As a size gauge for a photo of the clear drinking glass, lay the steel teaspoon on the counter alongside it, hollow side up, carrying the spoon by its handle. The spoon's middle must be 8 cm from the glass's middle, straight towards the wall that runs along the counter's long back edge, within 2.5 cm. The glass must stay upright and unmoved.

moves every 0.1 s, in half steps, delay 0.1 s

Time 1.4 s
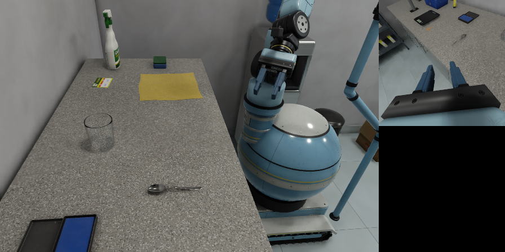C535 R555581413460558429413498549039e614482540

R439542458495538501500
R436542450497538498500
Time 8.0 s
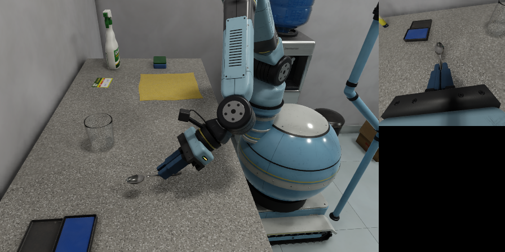C535 R486613369425561475468500595006e540508471

R418462502496462502500
R416464505496462502500
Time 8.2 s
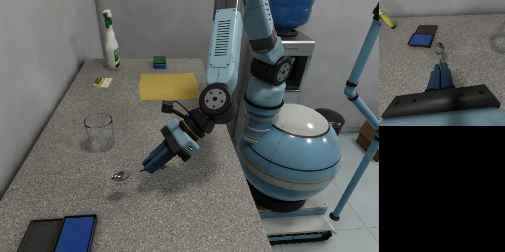C535 R478609369429561465455499589006e537506477

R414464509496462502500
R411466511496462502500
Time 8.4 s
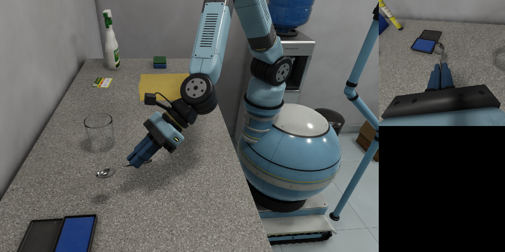C535 R469605369434560455444500583006e534505482

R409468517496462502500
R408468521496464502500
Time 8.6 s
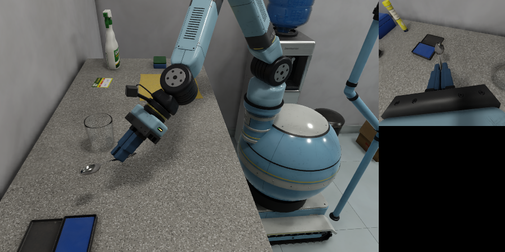C535 R457601370442558444431500572006e529506489

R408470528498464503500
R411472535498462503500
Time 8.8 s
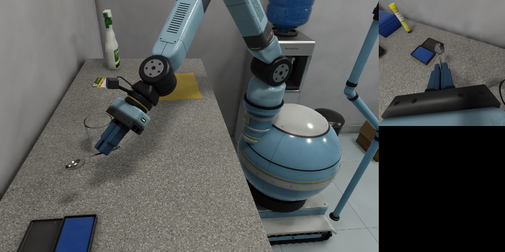C535 R447598373449557436422500563000e525507493

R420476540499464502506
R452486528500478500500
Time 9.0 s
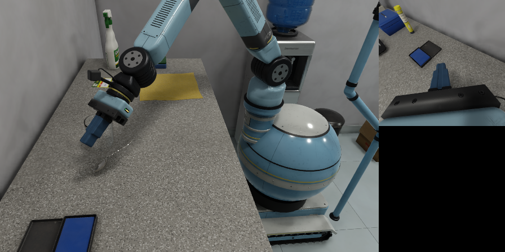C535 R438596377457557430414499551000e521509497

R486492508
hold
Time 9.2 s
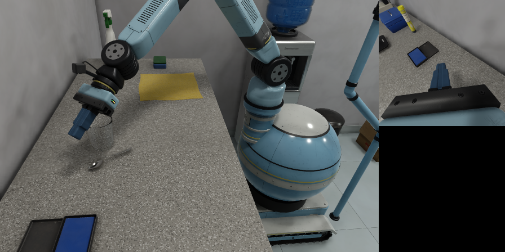C535 R434595379462557427411499546002e520509497

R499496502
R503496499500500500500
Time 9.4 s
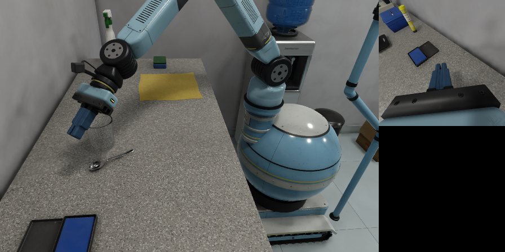C535 R434595379462557427411499546002e520509497

R504498500500500500523
R516498504500504500500
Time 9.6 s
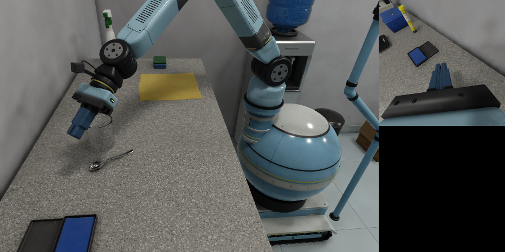C535 R434595379462557427411500546002e520509497

R526500510501508498500
R544502516503512499500
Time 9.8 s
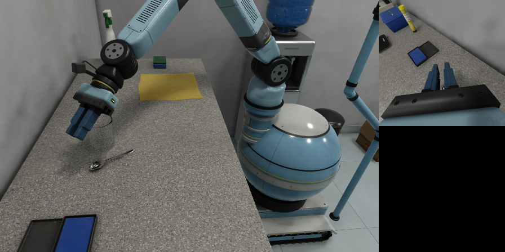C535 R436595380461557428412500547024e521508498

R553510523504518498500
R563514536504524498500
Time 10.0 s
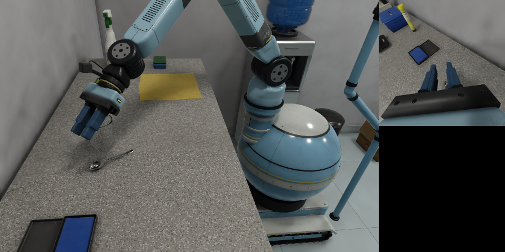C535 R439596381459558429413500550025e522507499

R569522544502524497500
R566530554502522497500
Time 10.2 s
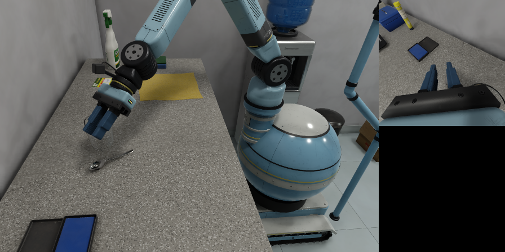C535 R446597384454559434418500557025e525504503

R558534556504518498500e503490539
R543538550503514499500e501496526
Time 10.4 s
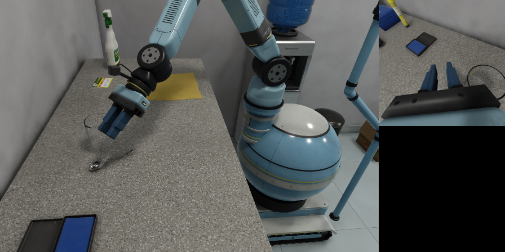C535 R452601390449560438423501564025e523504509

R527540545503510499500e489504524
R515538534e479512520
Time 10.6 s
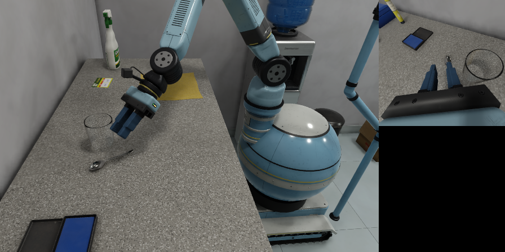C535 R457605395446561442427500568025e524503512

R509530521501502498500
R502524513
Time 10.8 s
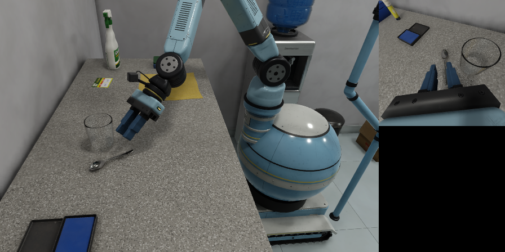C535 R459609399445561443428500569025e522504515

R501516505
R501506503
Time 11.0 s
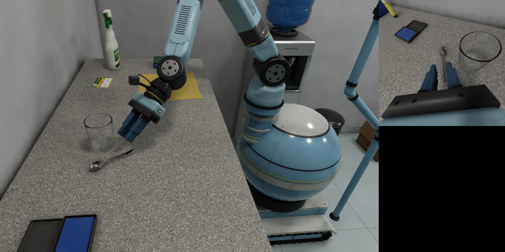C535 R459612401445562443428500570025e520505516

R500502500
hold
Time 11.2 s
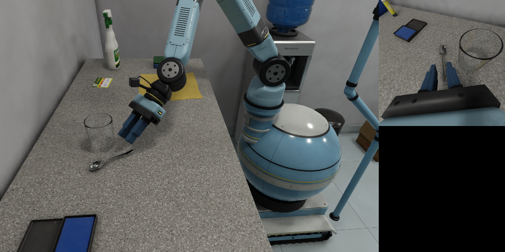C535 R459613401445562443428500570025e518506516

hold
hold
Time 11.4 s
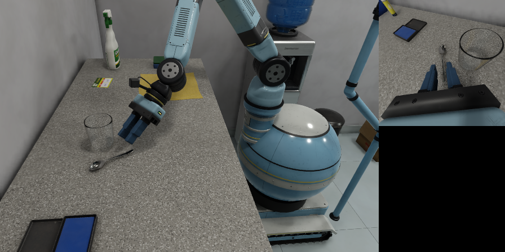C535 R459613401445562443428500570025e518506516

R496504495
R491514492500502500500
R485526487500506500500
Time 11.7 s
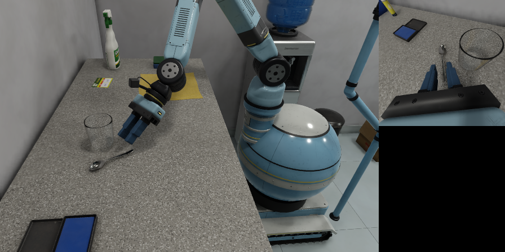C535 R459614401445562443428500570025e518507515

R484530484499506502500
R486530485499504502500
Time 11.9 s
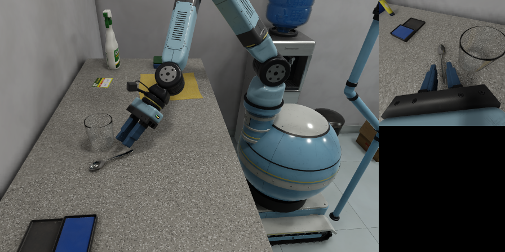C535 R457616399444562445430500571025e515509514

R490524490
R496518491
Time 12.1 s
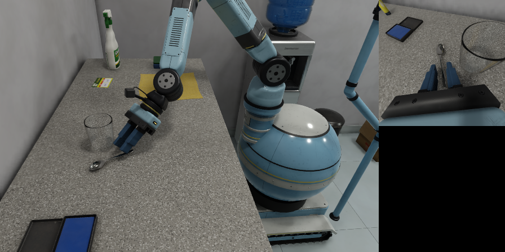C535 R455620398443561445431500572025e511513512

R498512496
R500506500
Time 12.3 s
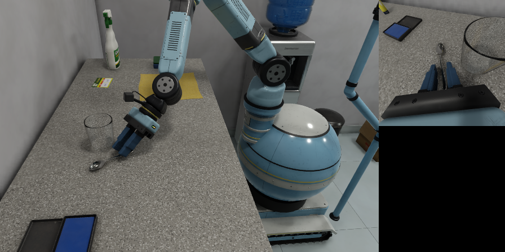C535 R454623397443561445431500572025e509515511

R500502500
hold
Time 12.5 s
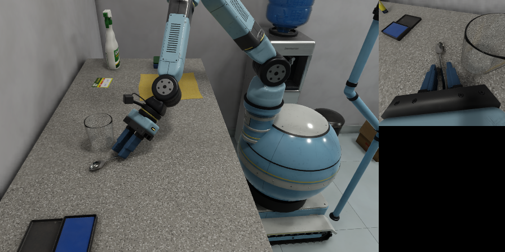C535 R454624397443561445431500572025e508516511

hold
hold
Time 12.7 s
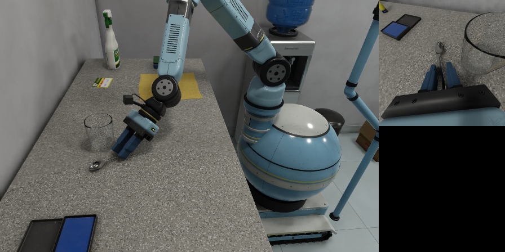C535 R454624397443561445431500572025e508516511

R503496499500500500482
hold
hold
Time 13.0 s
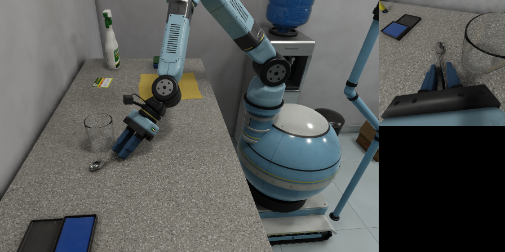C535 R454624397443561445431500572022e508516511

hold
hold
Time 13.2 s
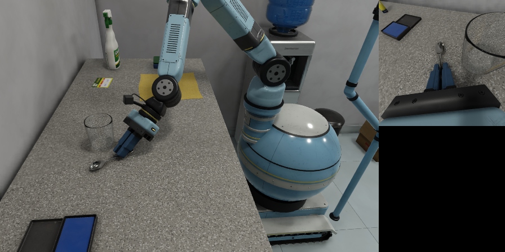C535 R454624397443561445431500572007e508516511

R502498501500500500497
hold
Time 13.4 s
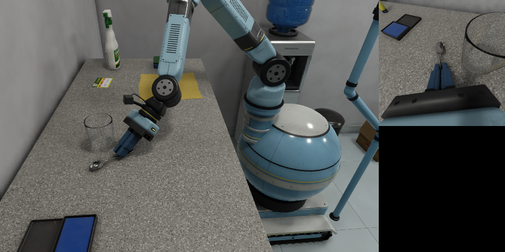C535 R454624397443561445431500572006e508516511

hold
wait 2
R503482499500498500500
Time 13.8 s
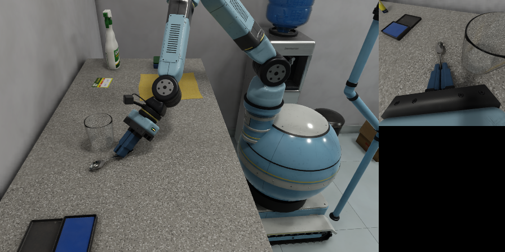C535 R454624397443561445431500572006e508516511

R506464497500496500500
R508442491502490501500
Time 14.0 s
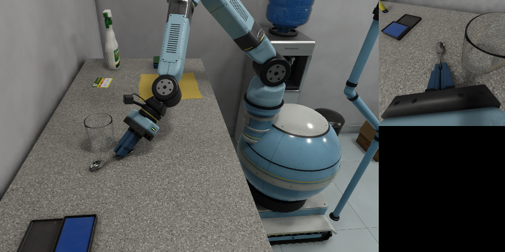C535 R454623397443561445430500572006e509515511

R503432483501484503500
R488418472498480503500
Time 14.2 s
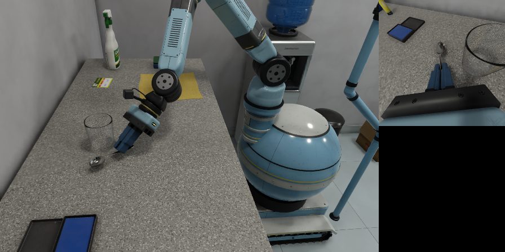C535 R455618396445561444428500570006e513512512

R470414464498476503500
R450420458498470503500
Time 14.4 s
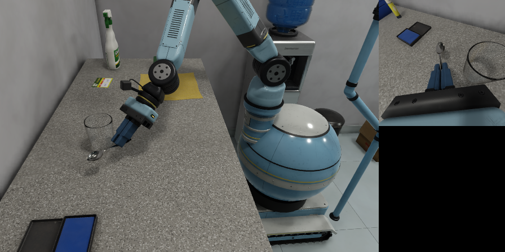C535 R454610393448560440424499565006e517508512

R433432460497468505500
R417450471495468504500
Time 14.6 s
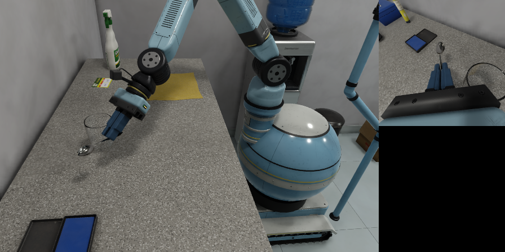C535 R447600388456559433416498554006e521506507

R411462486495466504500
R406476511495464504500
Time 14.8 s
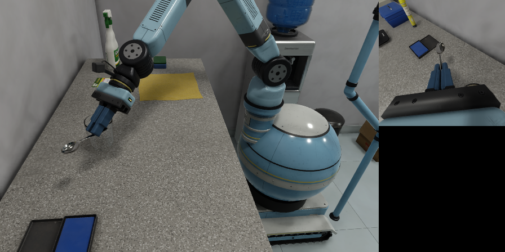C535 R441596385461558428411498546006e520507506

R412488533498464503500
R427502560499466502500e434552543
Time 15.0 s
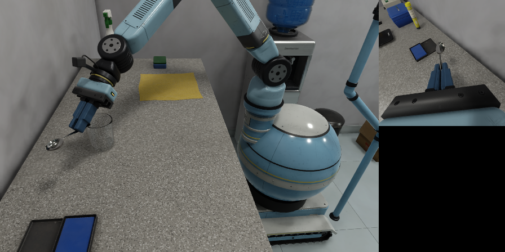C535 R429593386473556422405497531006e511514507

R444514574502464501500
R458530589504466498500
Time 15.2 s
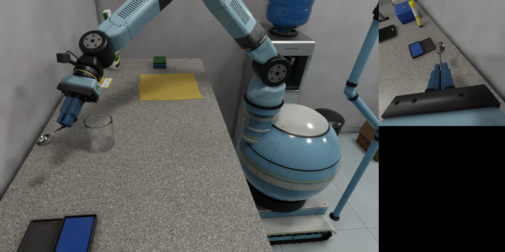C535 R424594390480556420402496522006e508517510

R479542585506466497500
R492550574506472497500
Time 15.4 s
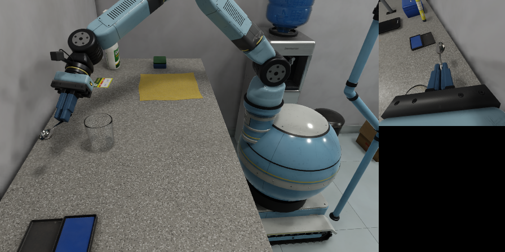C535 R419597399490558419400496509006e503521514

R501554556505476496500
R504550537505484496500
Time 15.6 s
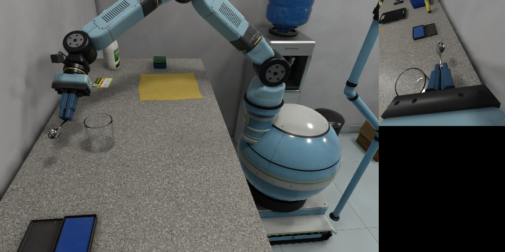C535 R417602408500560420400497498006e499525518

R505542524504490498500
R507528511503494499500
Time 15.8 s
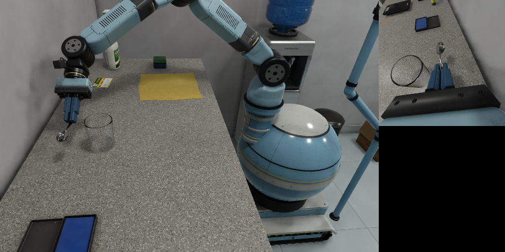C535 R417608412506561421400499492006e496528519

R503518506501498498505
R503506502
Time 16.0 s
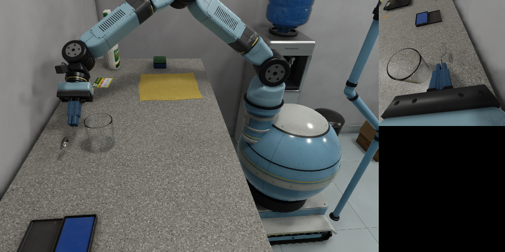C535 R418612414508562422401500490002e495530520

hold
hold
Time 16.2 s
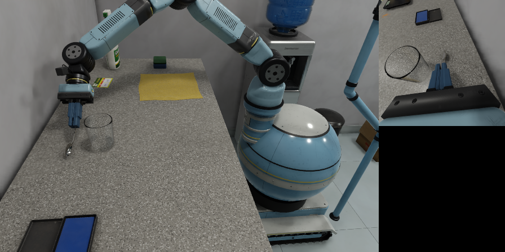C535 R418613414508562422401500489003e494530520

hold
hold
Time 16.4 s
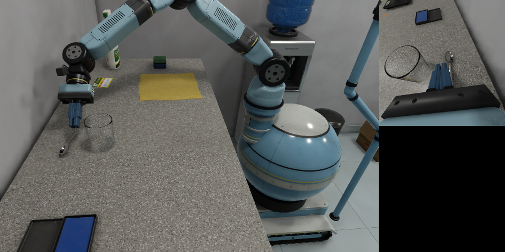C535 R418613414508562422401500490003e494530520

hold
hold
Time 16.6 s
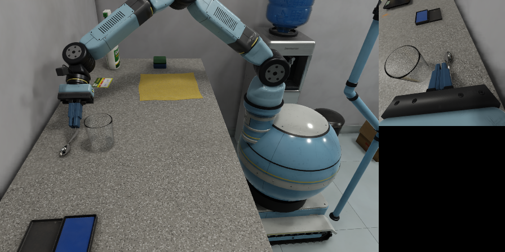C535 R418613414508562422401500490003e494530520

hold
hold
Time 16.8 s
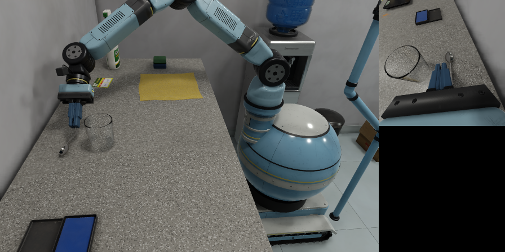C535 R418613414508562422401500490003e494530520

R493498508500502500523
R484504516500506500500
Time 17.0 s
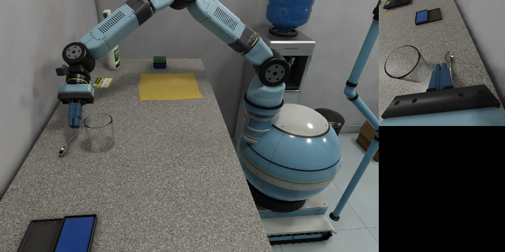C535 R418613414508562422401500490003e494530520

R479520516500510500500
R482534508500514500500
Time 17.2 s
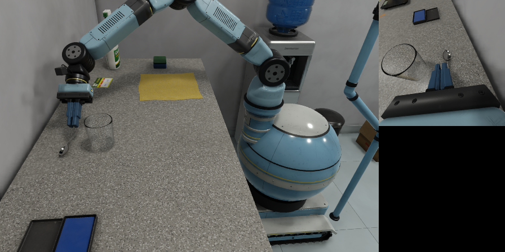C535 R416614416506562422400500492009e494531521

R486536501499510502500
R494530499499506502500
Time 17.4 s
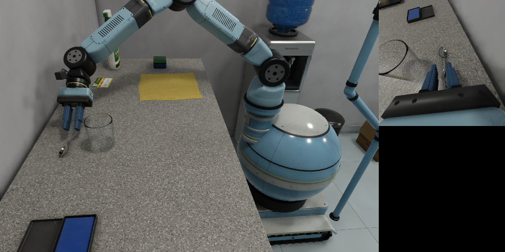C535 R414619416502562421400500497026e493532521

R500522496
R502514497
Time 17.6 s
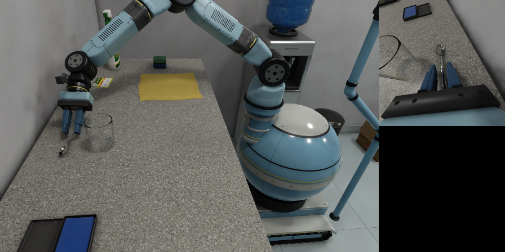C535 R413622416501561421400500499026e492534521

R504508498
R503502499
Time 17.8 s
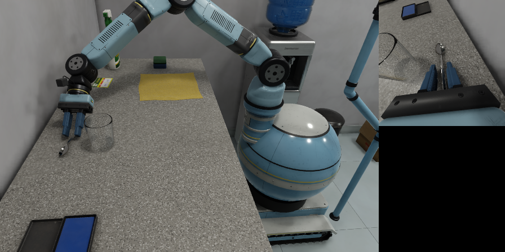C535 R413623416501561421400500499026e491535521

hold
hold
hold
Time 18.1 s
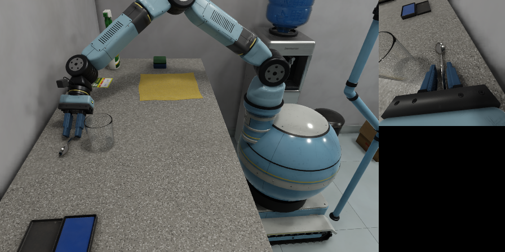C535 R413624416501561421400500499026e491535521

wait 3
R502496501500500500481
hold
hold
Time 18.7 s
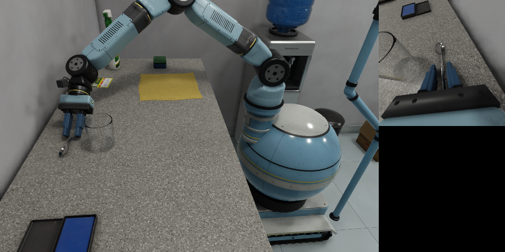C535 R413624416501561421400500499022e491535521

hold
R501496498500500500497
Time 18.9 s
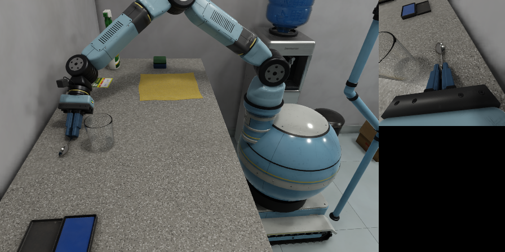C535 R413624416501561421400500499007e491535521

hold
hold
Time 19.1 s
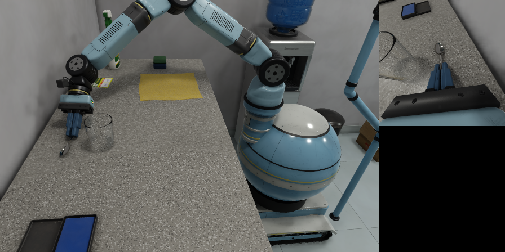C535 R413624416501561421400500499006e491535521

hold
R504490500500498500500
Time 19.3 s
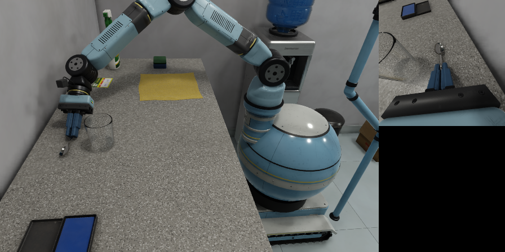C535 R413624415501561421400500499006e491535521

R508482498500496500500
R516480493500492500500
